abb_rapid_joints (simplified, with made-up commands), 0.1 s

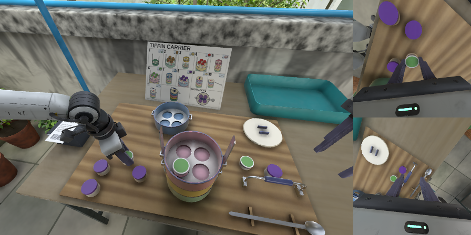R joints 115 76 -102 121 -79 98 -65, 363 -341 224, 1 0 -100, -94 -34 -1, 55. L joints 100 56 -120 120 -98 61 10, 401 220 57, 8 -12 -99, 81 59 0, 46. Torso joints 357. Base. Camera 150 9 547, 69 8 -72, 11 -99 0
T_ROB_R: MoveAbsJ [115.0,75.9,-101.7,120.7,-78.6,97.5,-64.8], v10, fine, tool0;
T_ROB_R: g_MoveTo 54.9;
T_ROB_L: MoveAbsJ [99.9,56.3,-119.8,119.7,-97.5,60.5,9.9], v10, fine, tool0;
T_ROB_L: g_MoveTo 45.8;
Set_torso [357.3];
Set_base [0.0,0.0,0.0];

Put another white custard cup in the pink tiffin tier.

T_ROB_R: MoveAbsJ [115.0,75.9,-101.7,120.6,-78.6,97.5,-64.9], v10, fine, tool0;
T_ROB_L: MoveAbsJ [103.3,53.0,-115.7,118.6,-91.5,65.0,10.2], v300, fine, tool0;
T_ROB_L: g_MoveTo 41.9;
